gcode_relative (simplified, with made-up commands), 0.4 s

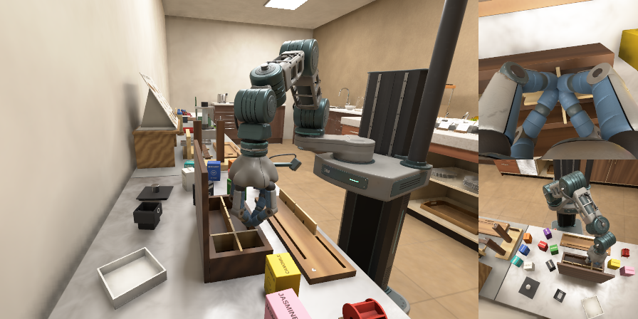R 595 112 87, 1 3 -100, 94 35 2, 5, tips 0 -13 153, 10 0 152, 0 11 152, -10 0 152. Camera 870 507 376, -49 -82 -28, -86 51 2

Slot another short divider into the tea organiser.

G91 G1 X-35.6 Y4.1 Z5.1 A-0.3 B0.7 C-16.5 S26.8
M100 (thumb) 0.0 -12.8 5.5
M100 (index) 19.7 0.0 8.8
M100 (middle) 0.0 18.8 8.5
M100 (ring) -19.5 0.0 9.5
